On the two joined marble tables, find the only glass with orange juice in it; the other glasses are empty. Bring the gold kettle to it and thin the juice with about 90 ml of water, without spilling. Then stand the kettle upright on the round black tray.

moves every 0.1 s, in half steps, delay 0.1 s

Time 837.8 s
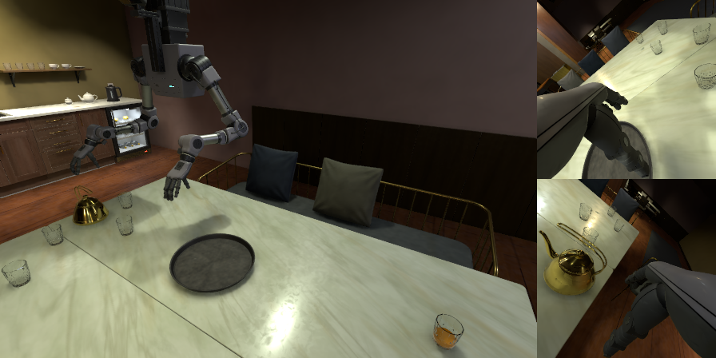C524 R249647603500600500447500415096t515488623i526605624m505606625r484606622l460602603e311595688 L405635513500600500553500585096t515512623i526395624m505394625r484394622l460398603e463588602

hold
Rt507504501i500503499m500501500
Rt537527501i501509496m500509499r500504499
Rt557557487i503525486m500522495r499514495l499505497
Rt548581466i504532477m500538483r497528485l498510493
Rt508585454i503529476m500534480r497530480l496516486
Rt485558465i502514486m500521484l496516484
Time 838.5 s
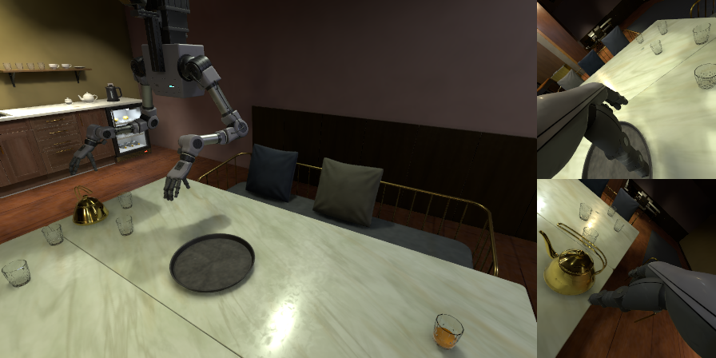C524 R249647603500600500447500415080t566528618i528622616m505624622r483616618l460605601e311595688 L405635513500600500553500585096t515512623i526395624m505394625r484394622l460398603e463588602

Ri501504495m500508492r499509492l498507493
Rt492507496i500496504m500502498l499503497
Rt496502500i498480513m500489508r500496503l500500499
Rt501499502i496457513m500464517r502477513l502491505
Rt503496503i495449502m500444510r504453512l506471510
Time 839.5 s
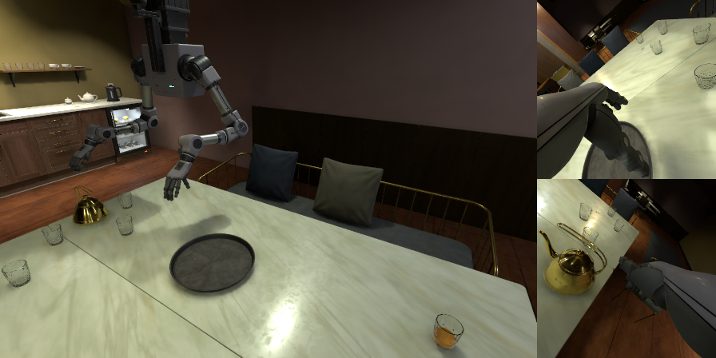C524 R249647603500600500447500415000t564596580i524581606m505586612r486582608l466573593e311595688 L405635513500600500553500585096t515512623i526395624m505394625r484394622l460398603e463588602

R505500488
R512502469502500498500
R520502446502500496500
R526502426502500496500
R529502415502500496500
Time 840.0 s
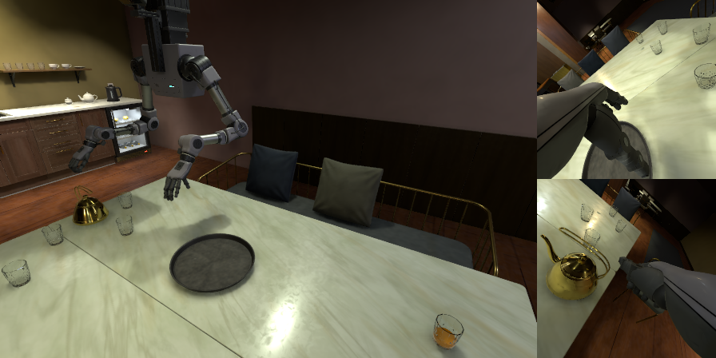C524 R252648597502600501447502415000t564596580i524580605m505584611r486578606l467569591e314598680 L405635513500600500553500585096t515512623i526395624m505394625r484394622l460398603e463588602

R533502409502500494500
R533504411504498494500
R531504411504498494500
R531502411502500496500
R531502411502500496500
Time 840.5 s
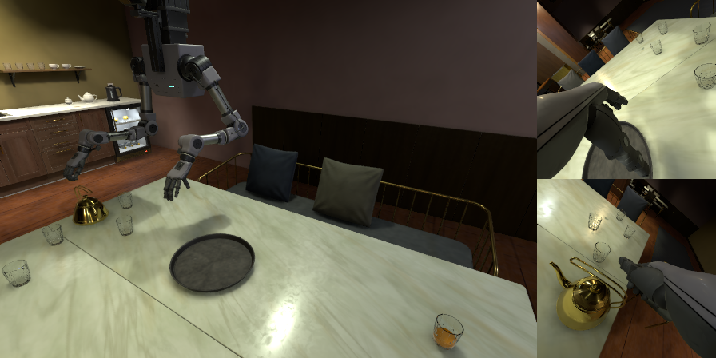C524 R261649573507600503448507415000t564596580i524580605m505584611r486578606l467569591e322599653 L405635513500600500553500585096t515512623i526395624m505394625r484394622l460398603e463588602

R530502423502500496500
R520502444502500496500
R511502467
R505500486
hold
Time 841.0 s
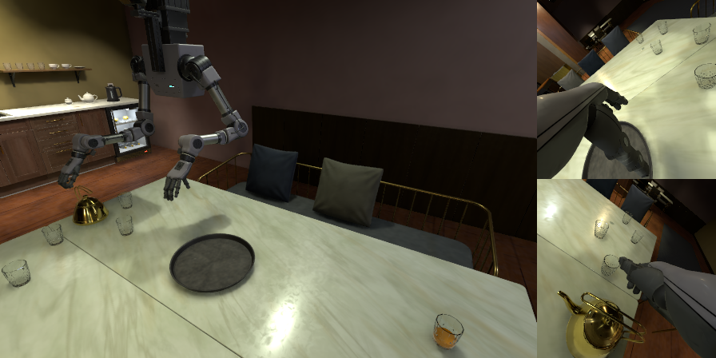C524 R267649556511599505448510415000t564596580i524580605m505584611r486578606l467569591e325595636 L405635513500600500553500585096t515512623i526395624m505394625r484394622l460398603e463588602

hold
hold
hold
R502514504
R506530506
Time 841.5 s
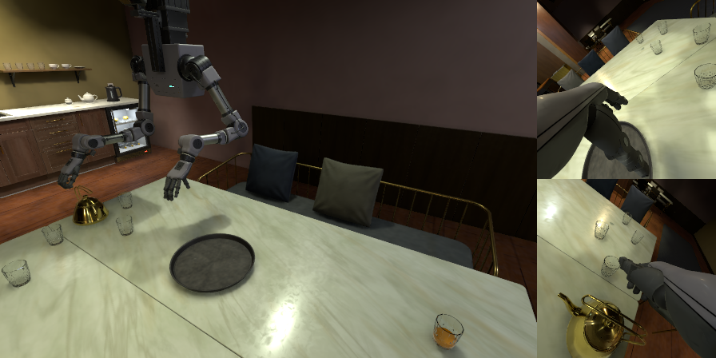C524 R267649555511599505448510415000t564596580i524580605m505584611r486578606l467569591e325595636 L405635513500600500553500585096t515512623i526395624m505394625r484394622l460398603e463588602

R511546507
R513554507
R513552511
R515540515
R518526521
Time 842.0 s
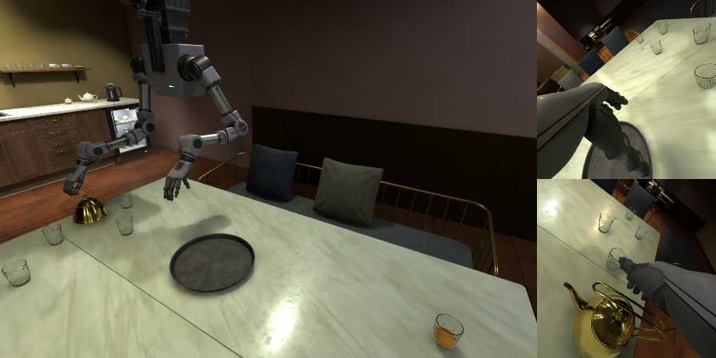C524 R270661557511599505448510415000t564596580i524580605m505584611r486578606l467569591e326596638 L405635513500600500553500585096t515512623i526395624m505394625r484394622l460398603e463588602

R518514525
R514506523
R509502517
R505500510
R502500504
